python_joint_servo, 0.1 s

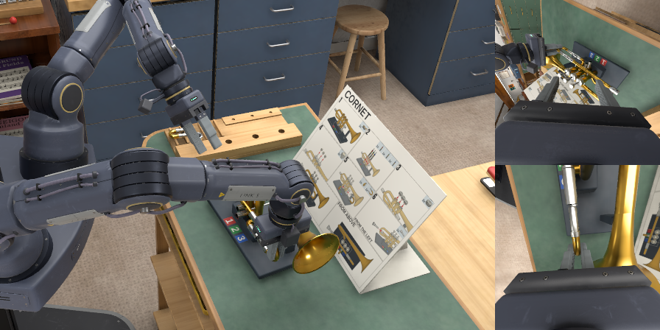R joints -6 63 16 57 -31 71 86, 609 -65 95, -5 7 -100, 85 52 0, 12. L joints 62 49 98 130 -89 51 -59, 436 112 229, 57 -41 -71, -47 55 -69, 71. Torso joints 575. Base. Camera 541 -982 1130, -1 76 -65, 99 7 7
right.servo_j([-0.100, 1.095, 0.284, 0.997, -0.539, 1.236, 1.505])
right.gripper.move(0.012)
left.servo_j([1.076, 0.852, 1.715, 2.275, -1.547, 0.897, -1.032])
left.gripper.move(0.071)
torso.move(0.575)
base.move(0.000, 0.000, 0.000)

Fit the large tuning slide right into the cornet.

right.servo_j([-0.106, 1.096, 0.284, 0.998, -0.538, 1.236, 1.510])
right.gripper.move(0.000)
